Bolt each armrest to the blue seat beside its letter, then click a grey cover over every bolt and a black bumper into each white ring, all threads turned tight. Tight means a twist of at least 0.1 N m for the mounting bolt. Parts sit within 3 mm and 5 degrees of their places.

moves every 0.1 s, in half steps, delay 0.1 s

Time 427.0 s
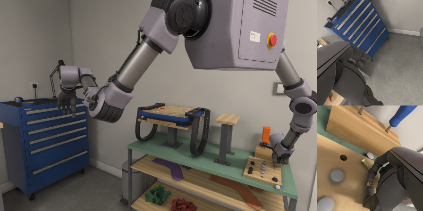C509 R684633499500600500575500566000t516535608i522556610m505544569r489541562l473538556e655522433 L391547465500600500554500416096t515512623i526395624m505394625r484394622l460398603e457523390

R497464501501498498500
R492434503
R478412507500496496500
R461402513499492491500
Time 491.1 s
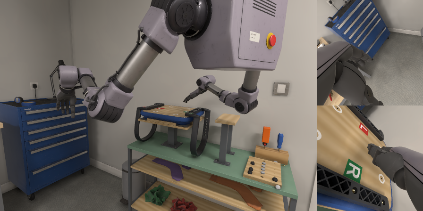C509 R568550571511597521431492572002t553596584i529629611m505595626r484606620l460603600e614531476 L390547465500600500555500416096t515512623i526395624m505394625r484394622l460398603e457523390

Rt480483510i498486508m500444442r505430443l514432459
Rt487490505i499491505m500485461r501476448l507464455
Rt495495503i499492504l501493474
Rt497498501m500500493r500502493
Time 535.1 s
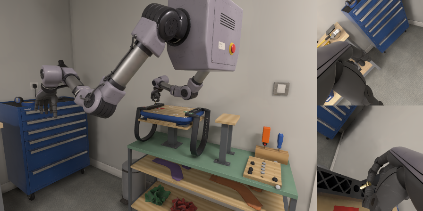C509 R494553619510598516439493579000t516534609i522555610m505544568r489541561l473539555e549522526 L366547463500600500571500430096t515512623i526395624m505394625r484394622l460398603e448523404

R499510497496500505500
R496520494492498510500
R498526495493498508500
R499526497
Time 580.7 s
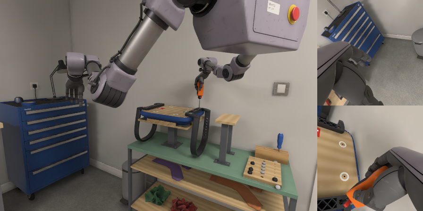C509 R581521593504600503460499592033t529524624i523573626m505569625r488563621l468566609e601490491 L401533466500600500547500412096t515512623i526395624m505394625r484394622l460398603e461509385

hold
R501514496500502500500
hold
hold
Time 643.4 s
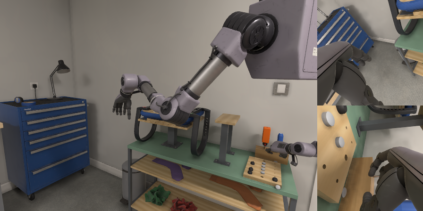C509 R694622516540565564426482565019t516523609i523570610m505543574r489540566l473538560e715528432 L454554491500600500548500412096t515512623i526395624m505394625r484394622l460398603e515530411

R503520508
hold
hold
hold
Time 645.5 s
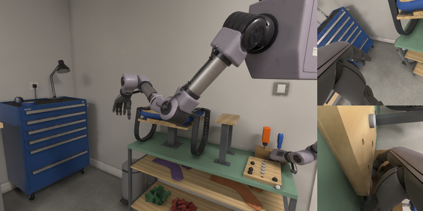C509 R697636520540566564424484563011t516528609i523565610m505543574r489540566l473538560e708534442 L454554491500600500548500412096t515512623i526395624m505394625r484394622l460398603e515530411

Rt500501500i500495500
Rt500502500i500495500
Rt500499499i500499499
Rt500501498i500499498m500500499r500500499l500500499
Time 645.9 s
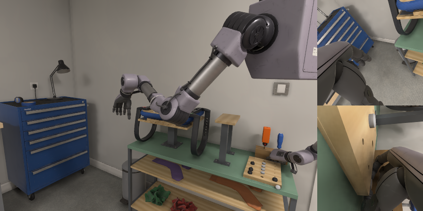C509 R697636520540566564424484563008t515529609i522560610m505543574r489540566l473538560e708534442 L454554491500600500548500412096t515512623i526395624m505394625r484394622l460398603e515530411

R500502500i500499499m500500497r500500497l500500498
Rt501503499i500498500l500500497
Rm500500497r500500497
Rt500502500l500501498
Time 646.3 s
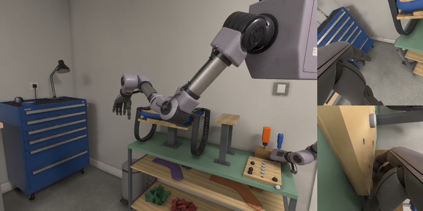C509 R697636520540566564424484563008t516529608i522560609m505544571r489540563l473538557e708534442 L454554491500600500548500412096t515512623i526395624m505394625r484394622l460398603e515530411

Ri500497499
Rm500500499
R500496500r500501499
R500490500
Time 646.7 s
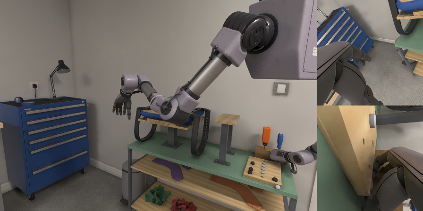C509 R697636520540566564424484563008t515529608i522559610m505544570r489540562l473539556e708534442 L454554491500600500548500412096t515512623i526395624m505394625r484394622l460398603e515530411

R500484500
R500478500
R497472497
R495468492
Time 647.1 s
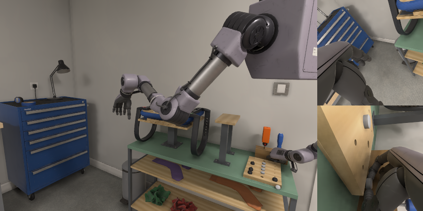C509 R697632520540566564424484563008t515529608i522559610m505544569r488541561l473539556e712532439 L454554491500600500548500412096t515512623i526395624m505394625r484394622l460398603e515530411

R494466489
R492470488
R493478491
hold
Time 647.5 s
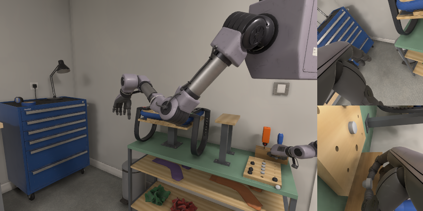C509 R696626518540566564424484563008t515529608i522559609m505544569r488541561l473539556e715528435 L454554491500600500548500412096t515512623i526395624m505394625r484394622l460398603e515530411

hold
hold
R487500501
R473502503
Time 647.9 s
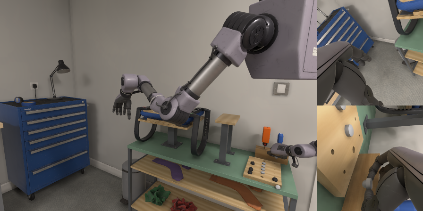C509 R695625518540566564424484563008t515529608i522559609m505544569r488541561l473539556e715528434 L454554491500600500548500412096t515512623i526395624m505394625r484394622l460398603e515530411

R458504503
R451504505
R448506506
R449508504
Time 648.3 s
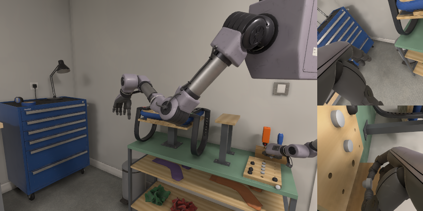C509 R685626518540566564424484563008t515529608i522559609m505544569r488541561l473539556e710532433 L454554491500600500548500412096t515512623i526395624m505394625r484394622l460398603e515530411

R455508504
R463508503
R480506501
R494502500
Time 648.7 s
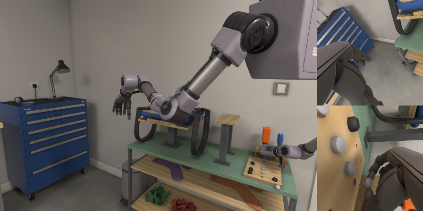C509 R678628519540566564424484563008t515529608i522559609m505544569r488541561l473539556e705535432 L454554491500600500548500412096t515512623i526395624m505394625r484394622l460398603e515530411

R500500500
hold
hold
R500482500498498499500
R500460500
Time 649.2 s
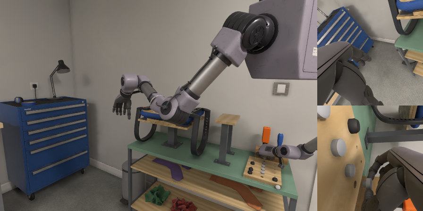C509 R677627519540566564424484563008t515529608i522559609m505544569r488541561l473539556e705534432 L454554491500600500548500412096t515512623i526395624m505394625r484394622l460398603e515530411

R500434504499498497500
R496416509501498498500
R487402516503498499500
R480398524504500500500
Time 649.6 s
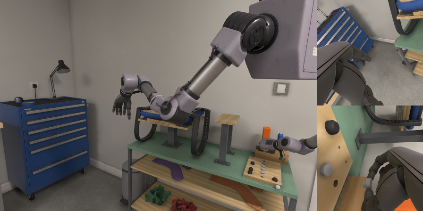C509 R677612520539566564423486562008t515529608i522559609m505544569r488541561l473539556e713528427 L454554491500600500548500412096t515512623i526395624m505394625r484394622l460398603e515530411

R475398531506500500500
R473400532506502500500
R471400536507502503500
R471404536507502503500
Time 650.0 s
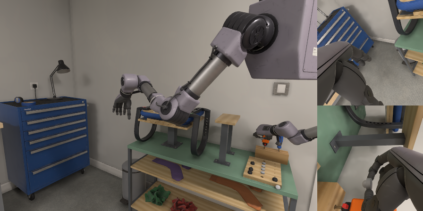C509 R672591527539565566423483562008t515529608i522559609m505544569r488541561l473539556e714526423 L454554491500600500548500412096t515512623i526395624m505394625r484394622l460398603e515530411

R471402542507500503500
R470406544507500503500
R467408547507498503500
R462412548506496502500
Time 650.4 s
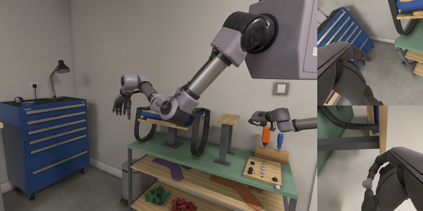C509 R665571536536563569424478561008t515529608i522559609m505544569r488541561l473539556e710529424 L454554491500600500548500412096t515512623i526395624m505394625r484394622l460398603e515530411

R455422551506494502500
R447434554505492504500
R438448560503488503500
R430460565501484503500
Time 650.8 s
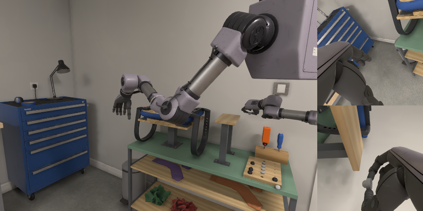C509 R655555547531561573421473556008t515529608i522559609m505544569r488541561l473539556e697538431 L454554491500600500548500412096t515512623i526395624m505394625r484394622l460398603e515530411

R420470568499482502500
R416476566499480502500
R415482564498478499500
R413486563496478499500
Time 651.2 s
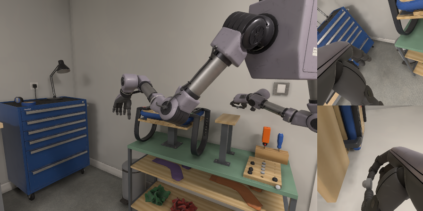C509 R637549561520562576415472545008t515529608i522559609m505544569r488541561l473539556e678546446 L454554491500600500548501412096t515512623i526395624m505394625r484394622l460398603e515530411

R412488560496478499500
R412490560494476498500
R413492559494476498500
R410490560494476498500
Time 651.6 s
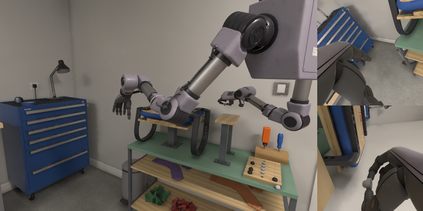C509 R618547573508564576408475531008t515529608i522559609m505544569r488541561l473539556e661547462 L454554491500600500548500412096t515512623i526395624m505394625r484394622l460398603e515530411

R409494557494476498500
R409496557493474495500
R412502556493474495500
R410506555493474495500
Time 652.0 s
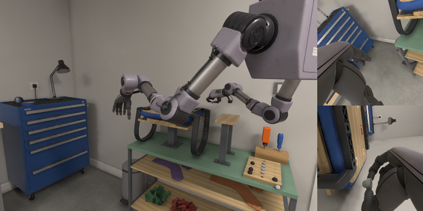C509 R598546586497567574403479515008t515529608i522559609m505544569r488541561l473539556e647541478 L454554491500600500548500412096t515512623i526395624m505394625r484394622l460398603e515530411

R417518549493476497500
R425530544494478498500
R456540526496486499500
R484544509
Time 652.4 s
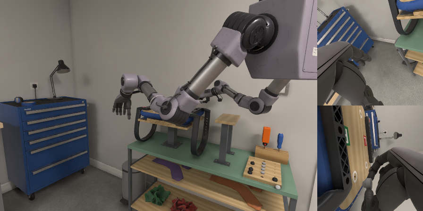C509 R581550595486570570402481500008t515529608i522559609m505544569r488541561l473539556e639533490 L454554491500600500548500412096t515512623i526395624m505394625r484394622l460398603e515530411

R503532499
hold
R502502501
hold
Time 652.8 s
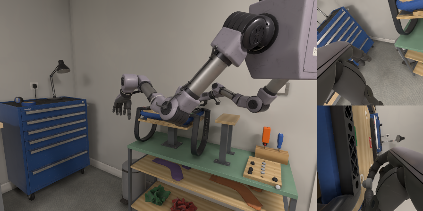C509 R580555596486571569402481499008t515529608i522559609m505544569r488541561l473539556e639534490 L454554491500600500548500412096t515512623i526395624m505394625r484394622l460398603e515530411

hold
hold
R500508500501500492500
R501516498504500484500
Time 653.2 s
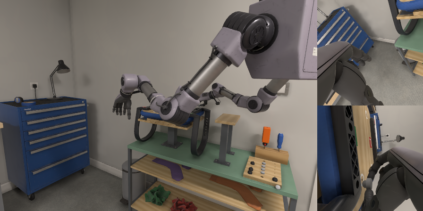C509 R581555596486571569402482499008t515529608i522559609m505544569r488541561l473539556e639534490 L454554491500600500548500412096t515512623i526395624m505394625r484394622l460398603e515530411

R499518497502500488500
R500514500t501502500i500498499
R502508501t500501500i500499500
Rt500499500i500501500
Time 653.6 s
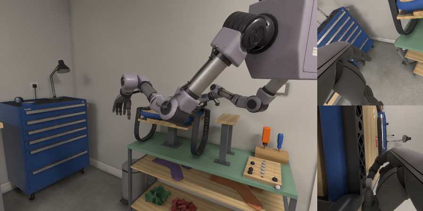C509 R581559595491571570401489499008t515528609i522559609m505544569r488541561l473539556e637533489 L454554491500600500548500412096t515512623i526395624m505394625r484394622l460398603e515530411

hold
Rt500499500i500501500
Rt500499500i500502500
Rt500496500i500504500
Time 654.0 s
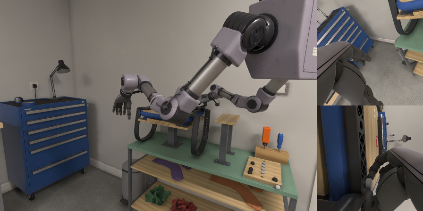C509 R581559595491571570401489499010t515527609i522560609m505544569r488541561l473539556e637534489 L454554491500600500548500412096t515512623i526395624m505394625r484394622l460398603e515530411

Rt500496499i500506500
Ri500506500
Rt501500500
Rt500501500
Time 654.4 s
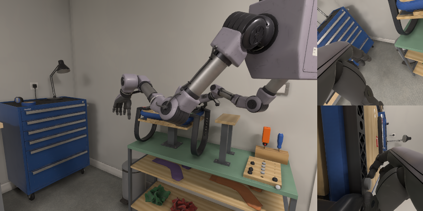C509 R581559595491571570401489499017t515523608i523566609m505544569r488541561l473539556e637534489 L454554491500600500548500412096t515512623i526395624m505394625r484394622l460398603e515530411

hold
Rt500501500i500501500m500500505r500499505l500499504
Rt501502500i500498500m500500503r500499503l500499502
Rm500500501r500500501
R500498500m500500498l500500498
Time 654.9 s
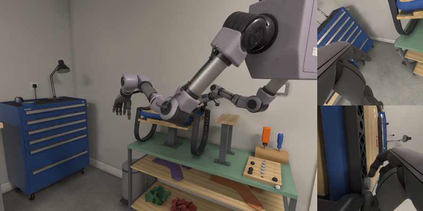C509 R581559595491571570401489499015t515525608i523567609m505543573r489540564l473538558e637534489 L454554491500600500548500412096t515512623i526395624m505394625r484394622l460398603e515530411

R500482500501500498500t500499500i500501500m500500499l500500499
R503462497501500496500i500503500m500500502r500499501l500500501
R524450483503506497500t499497500i500504500m500500503r500499503l500500502
R552450464506514500500l500500502
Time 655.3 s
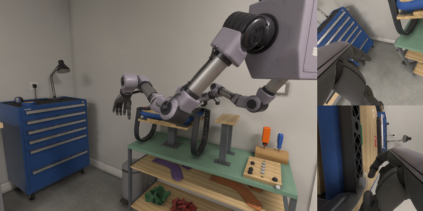C509 R582553595492570571400490499016t516525608i523568609m505543572r489540564l473538558e637534488 L454554491500600500548500412096t515512623i526395624m505394625r484394622l460398603e515530411

R574462447509524504500
R586476443513530505500
R590490440513530505500
R591498437513532505500
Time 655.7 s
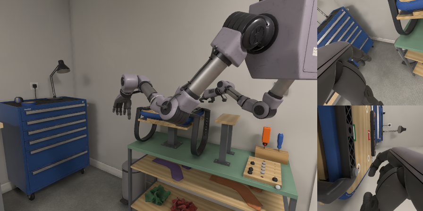C509 R598546585504564576402487516019t515523608i523570609m505543574r489540566l473538559e646543472 L454554491500600500548500412096t515512623i526395624m505394625r484394622l460398603e515530411

R591506437512532507500
R590510434512530507500
R591512432511530504500
R587514431509530504500
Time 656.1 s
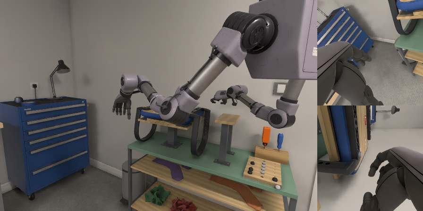C509 R618547571518558579408480535019t515523608i523570609m505543574r489540566l473538559e656548451 L454554491500600500548500412096t515512623i526395624m505394625r484394622l460398603e515530411

R583516429509528504500
R582516427509526504500
R579516423507526503500
R574520419506524500500
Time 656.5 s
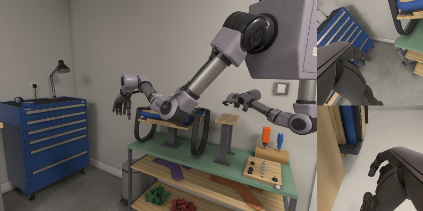C509 R636550556531555578418475551019t515523608i523570609m505543574r489540566l473538559e668546431 L454554491500600500548500412096t515512623i526395624m505394625r484394622l460398603e515530411

R564526418503520499500
R560532412501520498500
R550540410499516497500
R536550411496512499500
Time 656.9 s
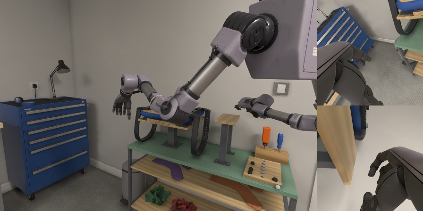C509 R650555538543553573426474562019t515523608i523570609m505543574r489540566l473538559e681538413 L454554491500600500548500412096t515512623i526395624m505394625r484394622l460398603e515530411

R528558412494508498500
R524566411493506497500
R519566413492504499500
R516568414494502500500
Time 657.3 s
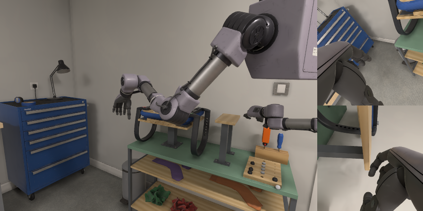C509 R657568519548556568429479567019t515523608i523570609m505543574r489540566l473538559e690527400 L454554491500600500548500412096t515512623i526395624m505394625r484394622l460398603e515530411

R512570413494500500500
R512570414494500500500
R512570414493500502500
R510570414493498502500
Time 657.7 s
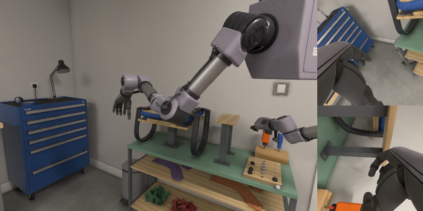C509 R659582500549558565430482569019t515523608i523570609m505543574r489540566l473538559e694519393 L454554491500600500548500412096t515512623i526395624m505394625r484394622l460398603e515530411

R510568412495496502500
R510568412495496502500
R511570410494494504500
R510568412496494505500
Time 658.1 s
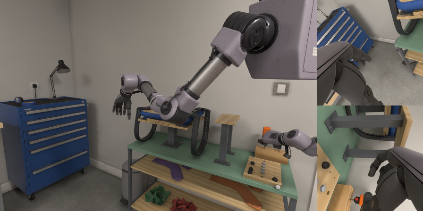C509 R662597481547561564428484568019t515523608i523570609m505543574r489540566l473538559e696515390 L454554491500600500548500412096t515512623i526395624m505394625r484394622l460398603e515530411

R511568410496494505500
R509566411495494507500
R508556424495492507500
R507540443496494505500
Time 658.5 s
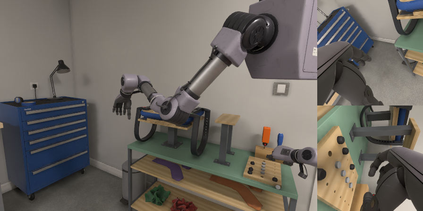C509 R664611462541564564426483565019t515523608i523570609m505543574r489540566l473538559e695514389 L454554491500600500548500412096t515512623i526395624m505394625r484394622l460398603e515530411

R503522469
R501508487
hold
hold
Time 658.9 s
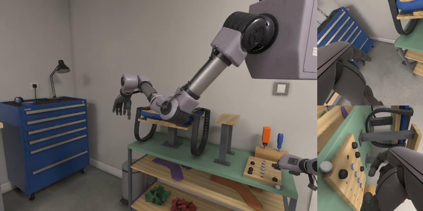C509 R664615456539566565425482563019t515523608i523570609m505543574r489540566l473538559e695515389 L454554491500600500548500412096t515512623i526395624m505394625r484394622l460398603e515530411

R500500500 B499501501
B495508511
B488519528
B482528541
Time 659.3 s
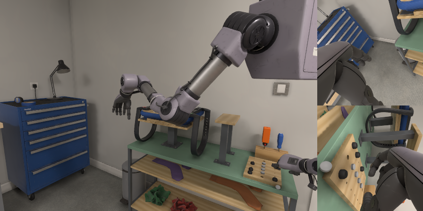C509 R663615456538566565423483562019t515523608i523570609m505543574r489540566l473538559e694514388 L451554487500600501550501413096t515512623i526395624m505394625r484394622l460398603e513530404

B481529541
B487520528
hold
hold
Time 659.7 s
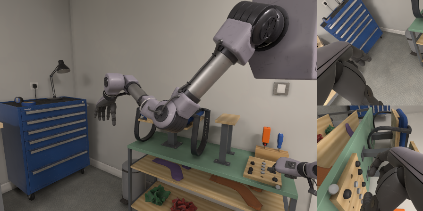C509 R652615447531566568418483554019t515523608i523570609m505543574r489540566l473538559e691514385 L439554457500600500558500419096t515512623i526395624m505394625r484394622l460398603e509530386

hold
hold
hold
hold
